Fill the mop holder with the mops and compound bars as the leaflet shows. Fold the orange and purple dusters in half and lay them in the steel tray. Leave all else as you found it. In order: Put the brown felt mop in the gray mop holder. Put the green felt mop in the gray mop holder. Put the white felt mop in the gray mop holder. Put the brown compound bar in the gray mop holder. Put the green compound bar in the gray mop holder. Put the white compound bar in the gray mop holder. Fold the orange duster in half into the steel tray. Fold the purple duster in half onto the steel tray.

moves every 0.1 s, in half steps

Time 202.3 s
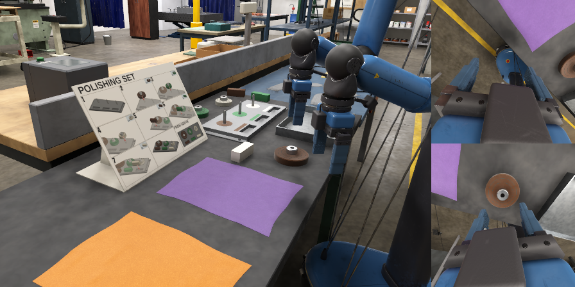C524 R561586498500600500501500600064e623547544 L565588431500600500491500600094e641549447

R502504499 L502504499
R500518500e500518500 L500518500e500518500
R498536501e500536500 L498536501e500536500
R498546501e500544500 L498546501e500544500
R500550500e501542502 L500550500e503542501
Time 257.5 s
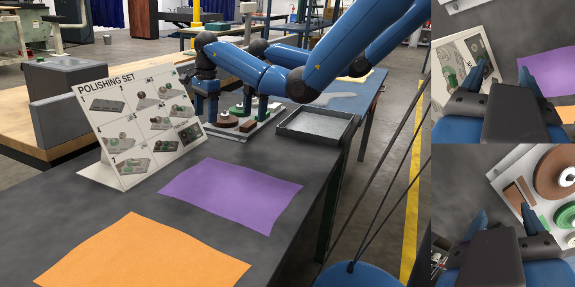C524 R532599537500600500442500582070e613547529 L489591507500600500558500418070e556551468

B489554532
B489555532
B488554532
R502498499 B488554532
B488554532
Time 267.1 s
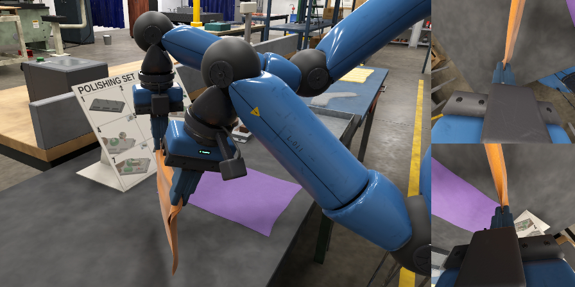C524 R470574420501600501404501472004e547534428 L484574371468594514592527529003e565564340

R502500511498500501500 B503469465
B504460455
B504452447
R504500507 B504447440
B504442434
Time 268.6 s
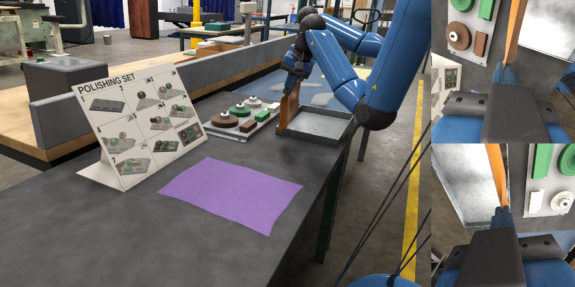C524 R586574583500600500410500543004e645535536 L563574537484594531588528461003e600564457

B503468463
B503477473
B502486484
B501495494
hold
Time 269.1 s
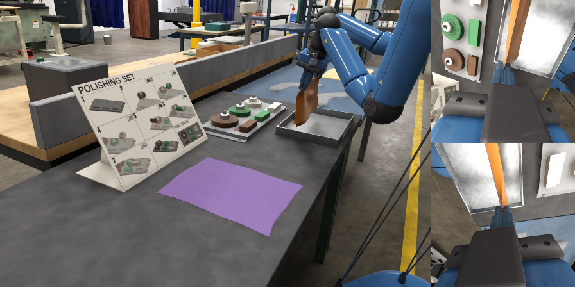C524 R602574593500600500413500549004e662535543 L577574549486594532585528455003e610564469

hold
hold
hold
hold
hold
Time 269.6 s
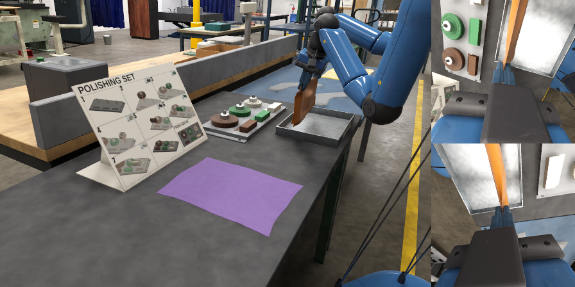C524 R602574593501600500413501549004e661535543 L576574548487594532585528455003e610564469

hold
hold
hold
hold
hold
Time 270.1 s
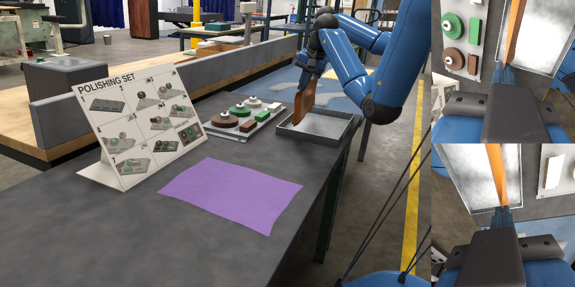C524 R601574592501600500413501549004e661535543 L576574548487594532585528455003e610564469

hold
hold
hold
hold
hold
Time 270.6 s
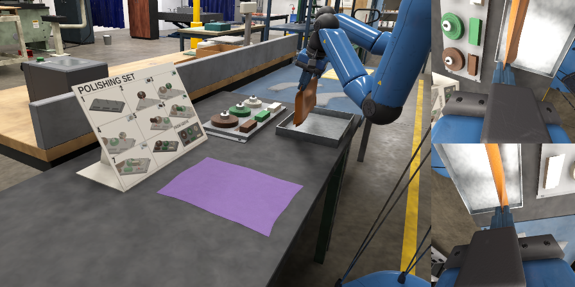C524 R602574592501600500413501549004e661535543 L576574548487594532585528455003e610564469

R491498513 L493498512
R483500530 L484500527497500499500
R475508542 L475510540492500498500
R473520546 L473520543488498496500
R483536532501500502500 L483536530484498494500
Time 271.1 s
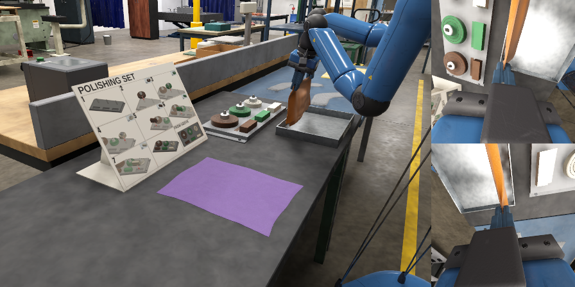C524 R596577601501600500413501549004e657525549 L571577557489596526586523454003e606562478

R499548513502500503500 L498548508481500493500
R517552494504502507500 L516550492482500495500
R531548482506502510500 L531548482483500499500
R540546477509500513500 L541546476483500504500
R541542476508500516500 L543542475487498506500
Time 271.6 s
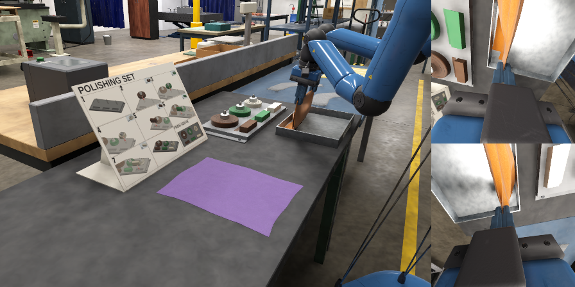C524 R603591598492600505413491549004e665537544 L577591554490599509586513451003e607562479

R541540478508500516500 L540538477495498510500
R539538480510500515500 L538536478503500512500
R540536477511500517500 L540536477508500516500
R543538475509500518500 L543538475509500518500
R543538475509500518500 L543538475511500517500
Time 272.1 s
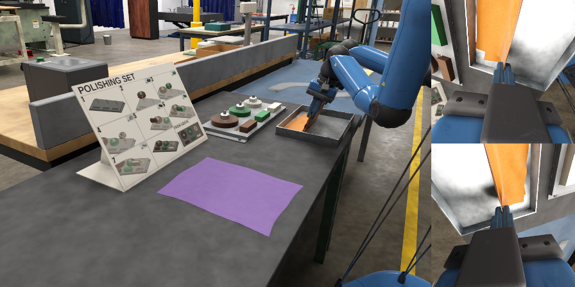C524 R614602592476596513416473548004e683555530 L589602547476596513584528453003e614565465

R541538478509500518500 L540536477511500517500
R537538481510500515500 L536536479508500516500
R531536482509500513500 L533536481506500513500
R530536483508500512500 L531536482506502510500
R530534483508500512500 L530534483506502510500
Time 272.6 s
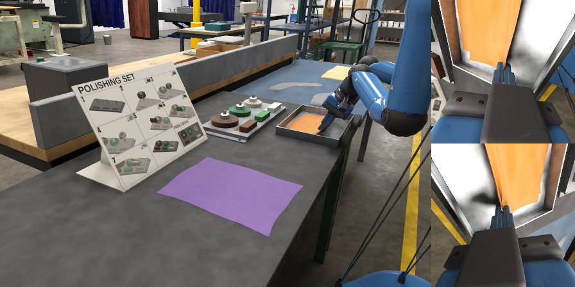C524 R624612586464591521421458545004e698562517 L598612542464591521579542455003e616565451

R526530485505500511500 L526530485506500510500
R521522489503500508518 L521522489505500508519
R513514494502500503500 L510514494
hold
R498502501 L500502500
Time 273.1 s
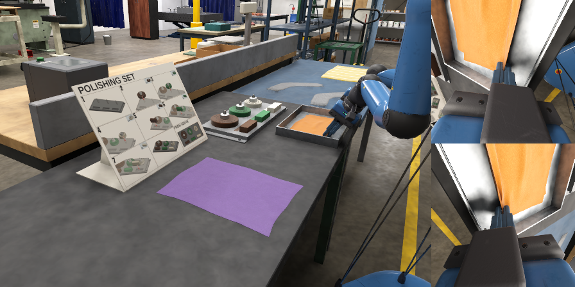C524 R627616584459588523423453544011e704564511 L602616540459588523577547456011e614565447

L500500500
hold
hold
hold
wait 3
R500500500
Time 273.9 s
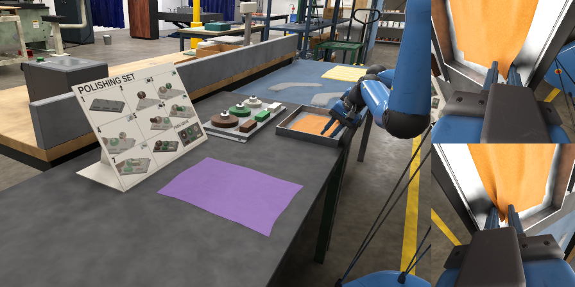C524 R627616584459588523423453544022e704564511 L602616540459588523577547456022e614565447

hold
hold
R500484500 L500484500
R500466500 L500466500
R500452500 L500452500
R499446498499502498500 L496448500499500498500
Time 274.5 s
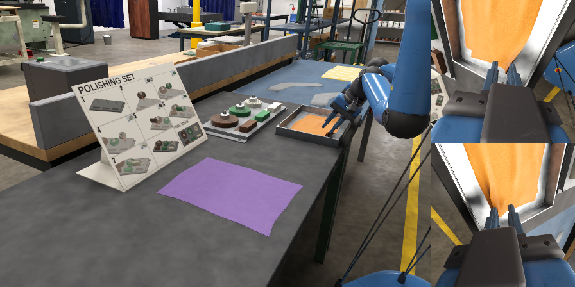C524 R627608584460588523423453544022e704564511 L602608540460588524577547456022e614565447

R490456492494506494500 L481458500494506494500
R482474488489512490540 L467472500487510491540
R475488483484516486540 L451486501484514486540
R470498476480520484540 L439496501482520483540
R468502473481522481540 L433502500481522481540
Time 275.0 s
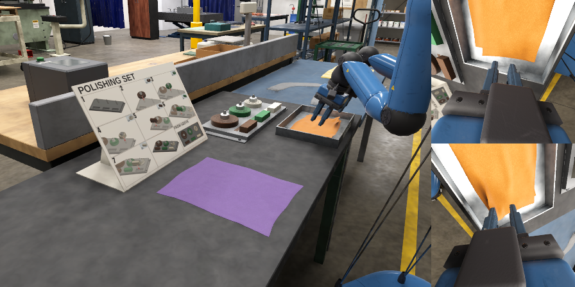C524 R621603580473595516426469560034e696562517 L589603540474595516574530440024e616565453

R468504473481522479540 L433504500481522481540
R468506473481522479529 L435504499483522480539
R469506475481522479500 L436506501484524479500
R472504475485522481500 L441506500485522481500
R474502478489520483500 L448504500487518484500
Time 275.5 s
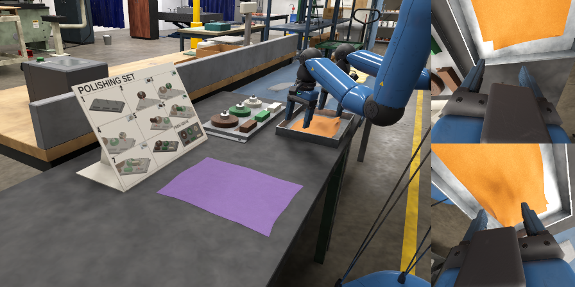C524 R613605573494600504438493578070e682556524 L572605540495600504563506423071e611565467

R482502483491514487500 L461502499491514489500
R488502489495508492500 L476500499495510492500
R496500493497504495500 L490498499
hold
hold
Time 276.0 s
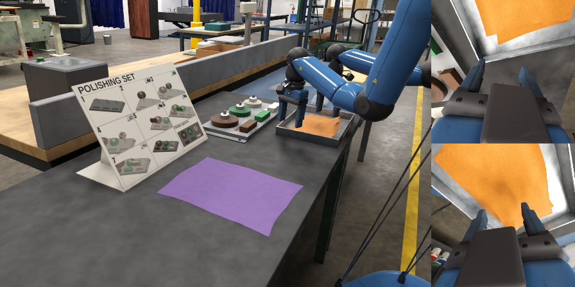C524 R610605571500600500442500581070e676553526 L567605540500600501558500419071e606564472

L500500500
hold
B499503503
B497509507
B495516513
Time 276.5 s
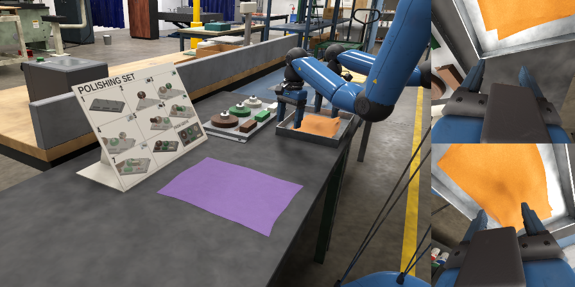C524 R607605568500600500441500581070e674553525 L565605537499600500560501420071e605564470

B492522518
B490528523
B488534527
B487538531
B485541534
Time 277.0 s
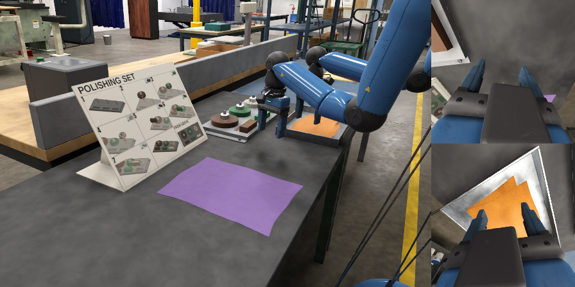C524 R583605547500600500433500574070e656553512 L543605512500600500568501426071e592564452

B484543536
B483545537
B483546539
B483547539
B484546538
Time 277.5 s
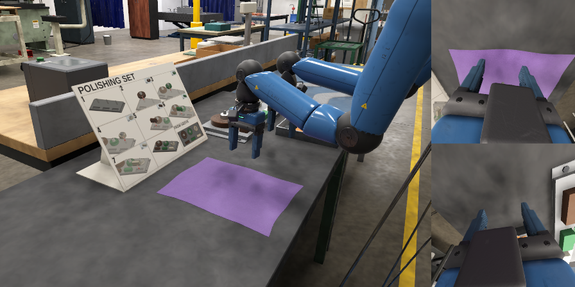C524 R552605513500600500423500563070e630553490 L518605473500600500578501437071e575564421

B484544536
B485541534
B486537531
B488533527
B490528523
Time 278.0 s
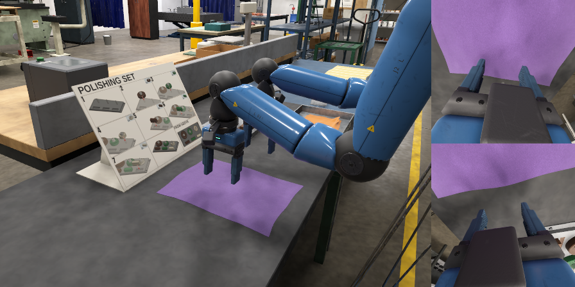C524 R531605482500600500416500554070e610553467 L502605438500600501585501447071e565564392

R502500503 B493523519
B495516514
B497510508
hold
hold
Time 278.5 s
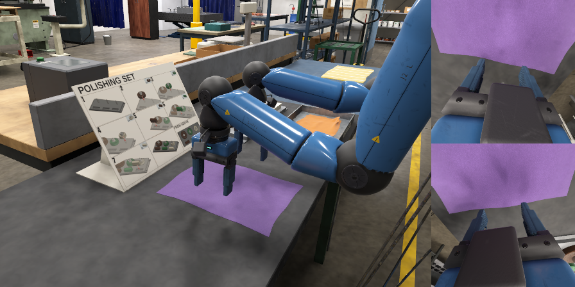C524 R525605473500600501414500551070e604553459 L498605428500600501586501450071e562564382

hold
hold
hold
hold
hold
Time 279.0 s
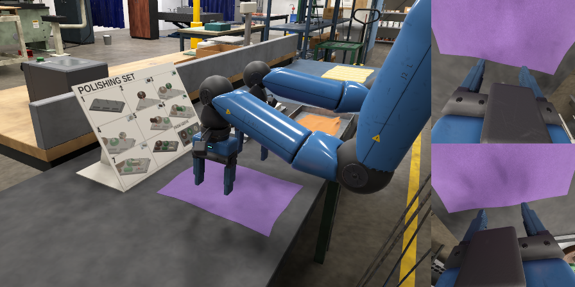C524 R526605473500600500414500551070e604553459 L498605428499600500586501450071e562564382

hold
hold
R500516500 L501516502
R500534496 L503536501
R497548492 L502550499500502500500
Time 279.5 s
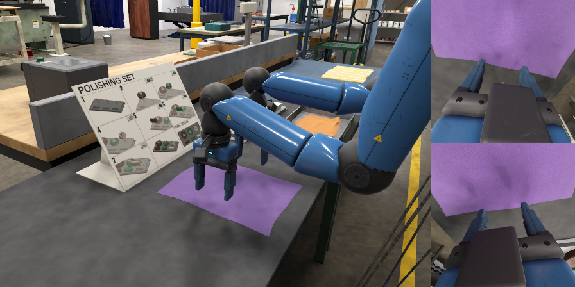C524 R526610473500600500414500551070e604553459 L499610428499600500586501450071e563564381

R497554492 L500556500
R498544497 L500544500
R500528500498502501500 L503528501500500500500
R500514500 L501514502
R502506499 L500506500
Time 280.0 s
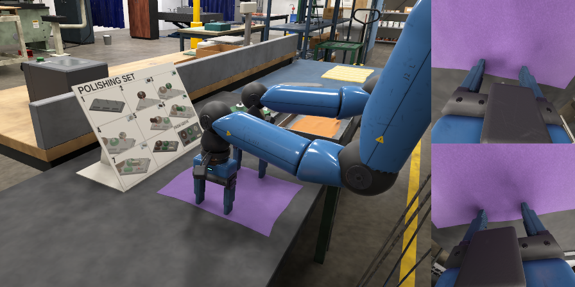C524 R525619472500600500414500551070e603553459 L499619428500600500586500449071e563564381

R502504499 L500504500
R502506499500500500490 L500506500500500500490
R502506499500500500490 L500506500500500500490
R502504499500500500490 L500504500500500500490
hold
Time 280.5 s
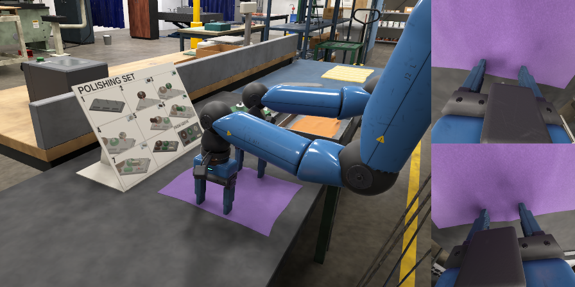C524 R525619472500600500414500551061e604553459 L499619428500600500586500449062e563564381

R498504501500500500490 L500504500500500500490
R498504501500500500490 L500504500500500500490
R498504501500500500490 L498504501500500500490
R500504500500500500490 L498504501500500500490
R500504500500500500490 L498504501500500500490
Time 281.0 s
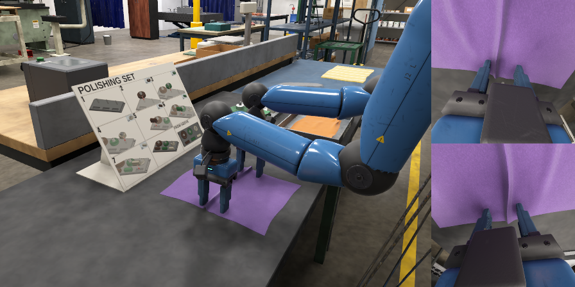C524 R525619472500600500414500551051e604553459 L499619428500600500586500449044e563564381

L500504500502500499490
R498504501500500500490 L500504500502500499490
R498504501500500500490 L500504500500500500490
R500504500500500500490 L498504501500500500490
R500504500500500500490 L498504501500500500490
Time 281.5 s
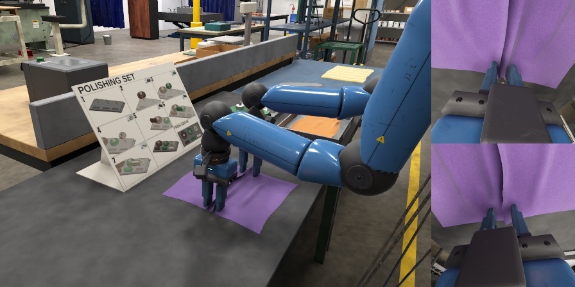C524 R525619472500600500414500551027e603553459 L499619428500600500586500449022e563564381

R500504500500500500490 L499504498500500500490
R500504500500500500490 L499504498500500500490
R500504500500500500490 L500504500500500500492
R500504500500500500492 L500504500500500500493
R501504502500500500493 L500504500500500500495
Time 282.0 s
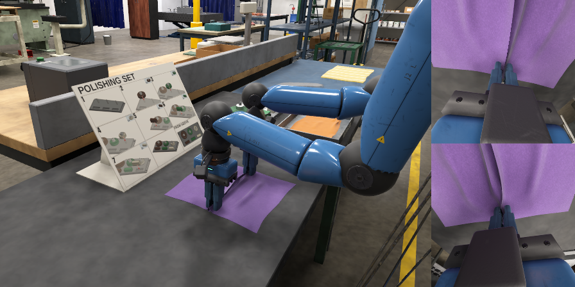C524 R525619472500600500414500552008e604553459 L499619428499600500586500449010e563564381

L498504501500500500495
L498504501499500498495
hold
hold
R501502502 L499502498
R501496502 L499496498
